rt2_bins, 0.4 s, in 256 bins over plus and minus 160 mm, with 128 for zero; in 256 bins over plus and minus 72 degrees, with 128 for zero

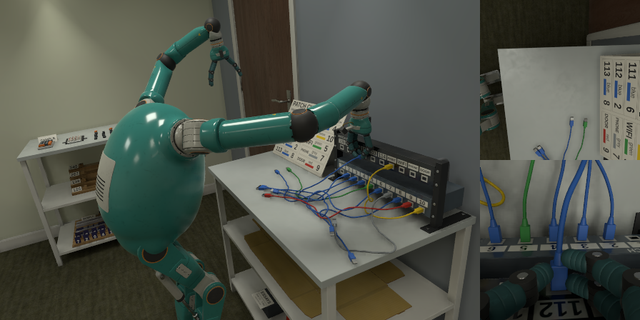R 592 -446 962, 11 5 -99, 14 99 7, 7, tips 0 -14 144, 12 9 145, -12 11 146. L 458 206 1234, 17 5 -98, 95 -27 15, 126, tips 0 75 145, 12 -74 147, -12 -74 147. Base. Camera -367 -1172 1413, 49 80 -35, 82 -56 -11

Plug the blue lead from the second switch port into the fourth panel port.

0 128 128 128 128 128 128 207 128 120 131 128 136 130 128 136 130 128 128 128 128 128 128 0 128 128 128 128 128 128 128 128 128 128 128 128
